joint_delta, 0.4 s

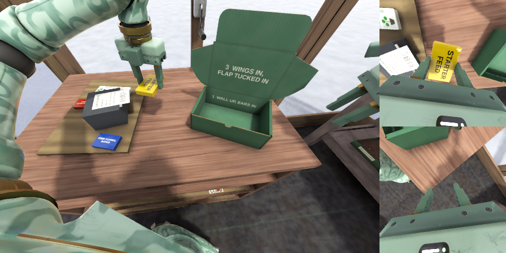R joints 126 49 -97 86 145 -106 -21, 609 -259 117, 0 25 -97, 100 2 0, 50. L joints 116 55 -76 109 152 -138 115, 521 273 136, 0 2 -100, 12 -99 -2, 57. Torso joints 132. Base. Camera 239 28 372, 56 22 -80, 37 -93 0

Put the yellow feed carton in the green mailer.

R499500500500500501499500 L494337492423457526537496 B500500500
